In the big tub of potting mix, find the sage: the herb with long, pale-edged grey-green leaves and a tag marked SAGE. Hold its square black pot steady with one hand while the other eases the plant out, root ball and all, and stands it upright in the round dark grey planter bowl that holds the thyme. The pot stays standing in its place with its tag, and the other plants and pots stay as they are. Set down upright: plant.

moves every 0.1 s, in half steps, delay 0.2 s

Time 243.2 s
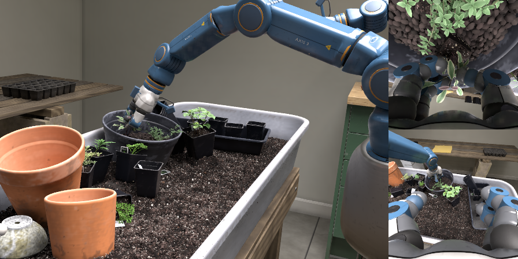C514 R571513586407531521523504597077t500449616i515549617m485549617e691462575 L458581576453588505512512402009t500516606i517484609m485486608e537499529

L494496501493502504500t500501500i500499500m500499500
L492496502493502504500t500502500i500498500m500498500
L491496500494502506500i499497500m500498499
L491496500494502506500t500503499i499496500m500497499
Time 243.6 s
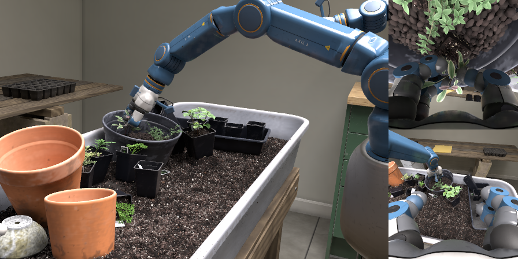C514 R571513587407531521523504597077t500449616i515549617m485549617e691462575 L457580577452587503511509401010t500516607i518484609m484485609e537500530

L492496502493502504500t500507500i498492501m501493499
L494496501493502504500t500513501i497486501m501487499
L494496501493502504500t500516501i497483500m501484499
L495496503493504504500t500514501i497483500m501483500
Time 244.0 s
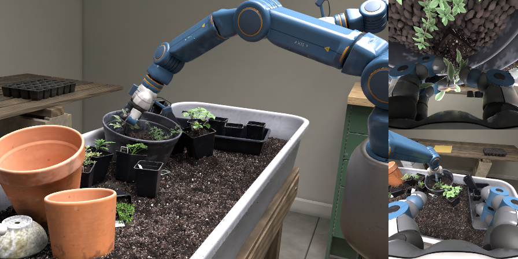C514 R571513587407531521523504597077t500449616i515549617m485549617e691462575 L456580577449586499509504400019t500521607i518479609m484480609e538502532

L495498503493504504500t500509500i499492500m500491501
L496498502495502503500t500504500i500498500m500497501
L496498500495502503500i500501500
L496498500493502504500
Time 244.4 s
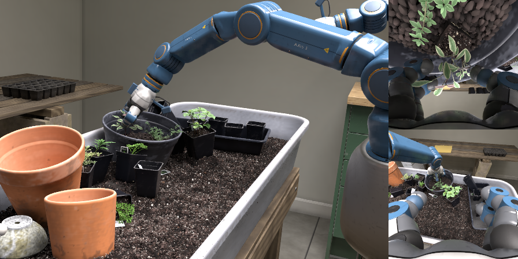C514 R571513587407531521523504597077t500449616i515549617m485549617e691462575 L454579578447585496506499400049t500536608i515464609m485465609e538504533

hold
hold
hold
hold
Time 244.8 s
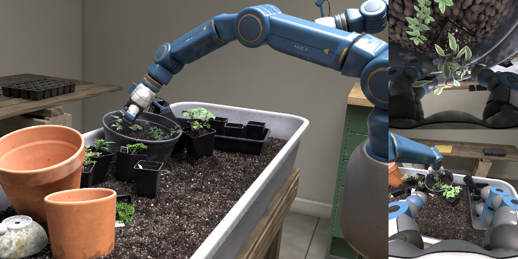C514 R571513587407531521523504597077t500449616i515549617m485549617e691462575 L454579578445583493505496400049t500536608i515465609m485465609e539506535

hold
hold
hold
hold
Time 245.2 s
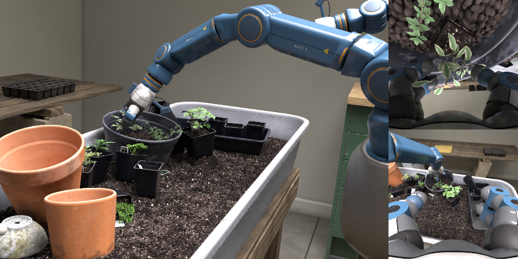C514 R571513587407531521523504597077t500449616i515549617m485549617e691462575 L454579578445583493505496400049t500536608i515465609m485465609e539506535

hold
hold
hold
hold
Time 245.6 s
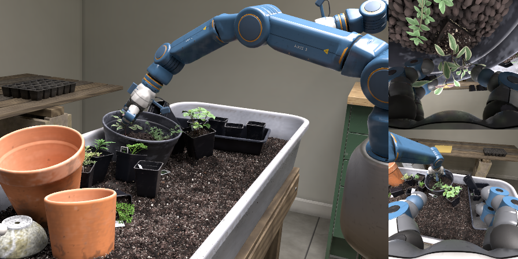C514 R571513587407531521523504597077t500449616i515549617m485549617e691462575 L454579578445583493505496400049t500536608i515465609m485465609e539506535

hold
hold
hold
hold
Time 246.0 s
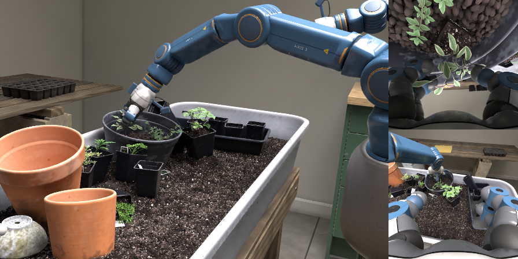C514 R571513587407531521523504597077t500449616i515549617m485549617e691462575 L454579578445583493505496400049t500536608i515465609m485465609e539506535

hold
hold
hold
hold
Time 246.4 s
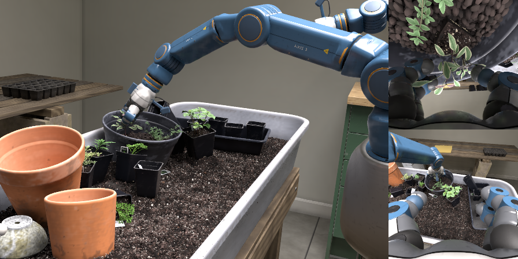C514 R571513587407531521523504597077t500449616i515549617m485549617e691462575 L454579578445583493505496400049t500536608i515465609m485465609e539506535

hold
hold
hold
hold
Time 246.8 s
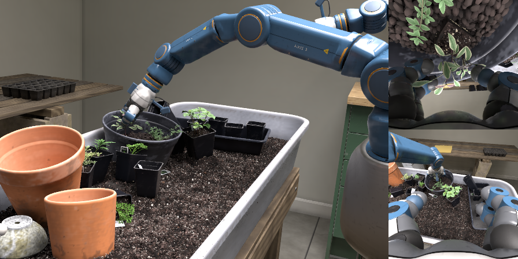C514 R571513587407531521523504597077t500449616i515549617m485549617e691462575 L454579578445583493505496400049t500536608i515465609m485465609e539506535

hold
hold
hold
hold
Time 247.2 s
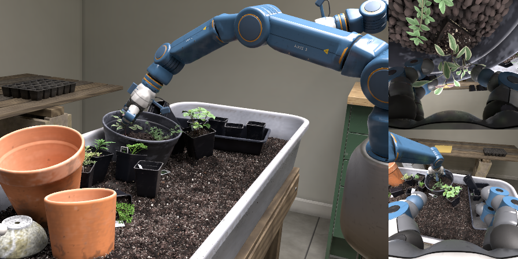C514 R571513587407531521523504597077t500449616i515549617m485549617e691462575 L454579578445583493505496400049t500536608i515465609m485465609e539506535

hold
hold
hold
hold
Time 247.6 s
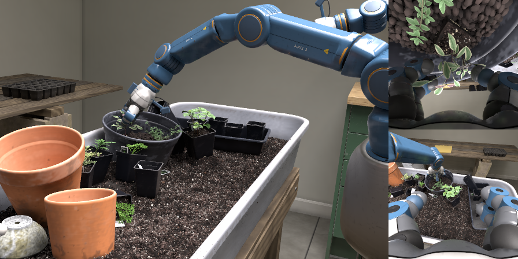C514 R571513587407531521523504597077t500449616i515549617m485549617e691462575 L454579578445583493505496400049t500536608i515465609m485465609e539506535

hold
Lt500500501i500500501m500500501
L499498498496500502500t500506504i500494504m500494504
L497498499495502503500t500511508i500491507m500488508
